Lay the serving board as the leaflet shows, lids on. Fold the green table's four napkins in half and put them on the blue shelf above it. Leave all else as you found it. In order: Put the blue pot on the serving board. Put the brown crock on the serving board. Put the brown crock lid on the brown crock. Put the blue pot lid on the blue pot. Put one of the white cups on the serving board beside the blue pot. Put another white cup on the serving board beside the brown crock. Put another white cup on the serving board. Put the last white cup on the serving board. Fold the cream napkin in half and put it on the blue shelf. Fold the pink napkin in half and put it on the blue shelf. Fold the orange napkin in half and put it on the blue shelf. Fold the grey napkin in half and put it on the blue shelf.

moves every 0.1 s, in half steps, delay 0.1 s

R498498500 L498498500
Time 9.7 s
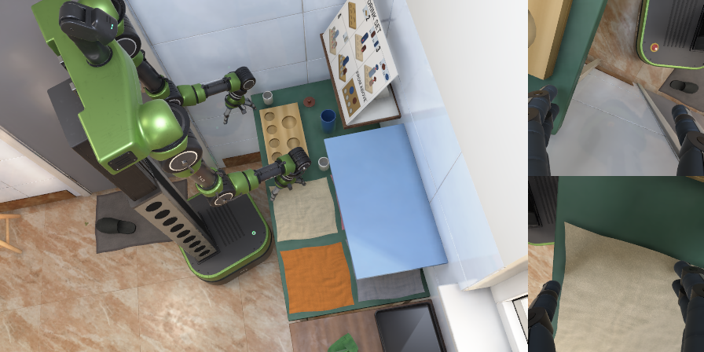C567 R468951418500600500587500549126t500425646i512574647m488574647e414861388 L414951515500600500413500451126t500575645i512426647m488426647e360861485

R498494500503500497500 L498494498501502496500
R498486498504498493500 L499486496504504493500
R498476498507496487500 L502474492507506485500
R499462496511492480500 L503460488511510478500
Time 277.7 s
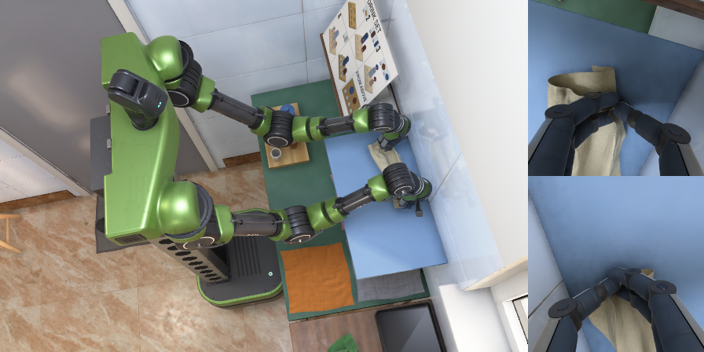C567 R574868371498600500400498492000t500496645i512501646m488505647e480847349 L565869425495600498595505532000t500505641i512494643m488494643e469841432

R478458499500502490500 L480456498505504489500
R480458500500502490500 L480456498505504487500
R482460500501502488500 L482460498503504486500m500513495
R484464500500502490500 L484464498503504486500
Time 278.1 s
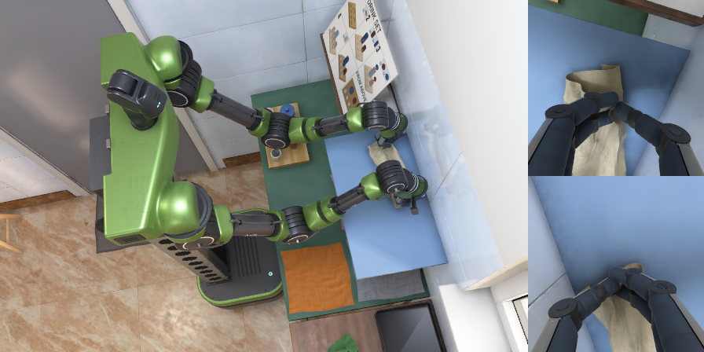C567 R571862370504600500400504493000t500496644i512501646m488505647e478848349 L562862425501600501595499530000t500505641i512494643m488494643e467843431

R485472501500502492500 L486470499503502488500
R487478501501500494500 L488476499504502491500t500484492i500514494
R489484502501500496500
L494492499t500484491m500513494
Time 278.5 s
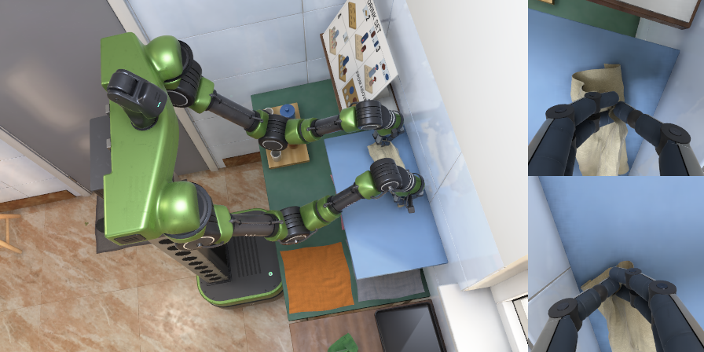C567 R570858370508600500401508494000t500496644i512501646m488505647e477849349 L561858424507600502595492529000t500506641i512494644m488494644e465845430

Lt500483491i500515493
R498498500
Rt500524485
hold
Lm500514493
hold
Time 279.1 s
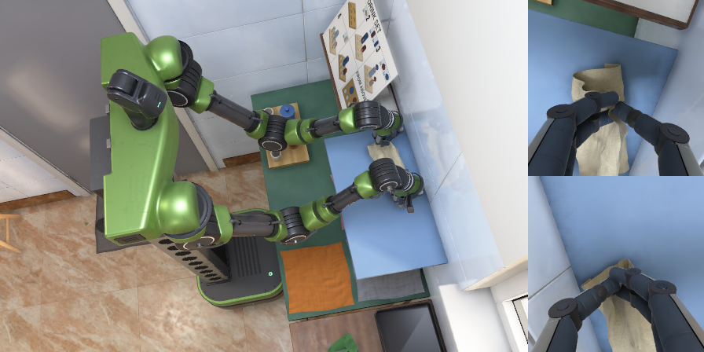C567 R569857370509600500401509494000t500496644i512501646m488505647e477849349 L561857424508600503595492529000t500505642i512494644m488494644e465845430

hold
hold
hold
hold
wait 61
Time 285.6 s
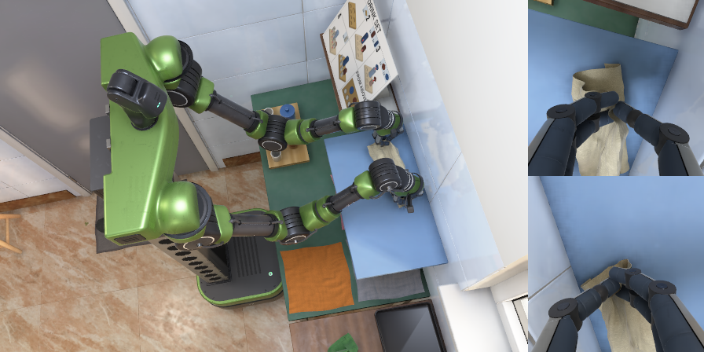C567 R569857370509600500401509494000t500497644i512501646m488505647e477849349 L561857424508600503595492529000t500505642i512494644m488494644e465845430

hold
hold
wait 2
R492490500500500498500 L492490500500500498500
R485480501501500494500 L485480501501500494500
